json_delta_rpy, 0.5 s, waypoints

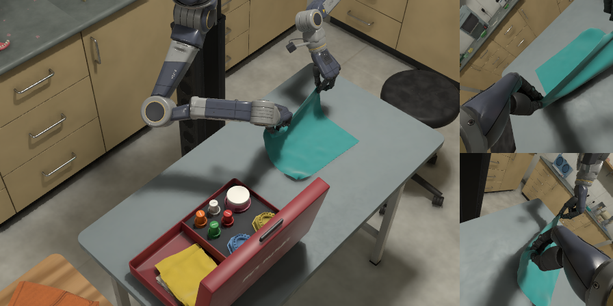R 328 -126 901, -2 9 -100, -26 96 9, 0, tips 16 43 122, 23 57 125, 6 57 125, -10 43 56, -22 42 51. L 329 119 915, -8 1 -100, -99 11 8, 0, tips 15 -41 125, 25 -49 125, 3 -47 125, -10 -42 56, -22 -42 51. Base. Camera 1168 -1267 2353, -45 50 -74, 74 67 0

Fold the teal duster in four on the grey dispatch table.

{"right": {"position": {"x": -33.9, "y": -0.5, "z": 13.1}, "rotation": {"roll": -0.2, "pitch": 0.1, "yaw": -0.2}, "thumb": {"thumb_x": 1.6, "thumb_y": 13.2, "thumb_z": -5.9}, "index": {"index_x": -1.8, "index_y": -9.3, "index_z": -3.7}, "middle": {"middle_x": -0.1, "middle_y": -9.5, "middle_z": -5.0}, "ring": {"ring_x": -0.6, "ring_y": -0.5, "ring_z": 0.1}, "little": {"little_x": 0.7, "little_y": -0.9, "little_z": 0.8}}, "left": {"position": {"x": -33.4, "y": 1.7, "z": 15.1}, "rotation": {"roll": 1.4, "pitch": 12.0, "yaw": -1.6}, "thumb": {"thumb_x": 2.5, "thumb_y": -23.8, "thumb_z": -10.2}, "index": {"index_x": -4.6, "index_y": 11.4, "index_z": -4.9}, "middle": {"middle_x": 1.8, "middle_y": 10.6, "middle_z": -6.3}, "ring": {"ring_x": -0.1, "ring_y": -0.3, "ring_z": -0.1}, "little": {"little_x": 0.6, "little_y": 0.4, "little_z": 0.3}}}
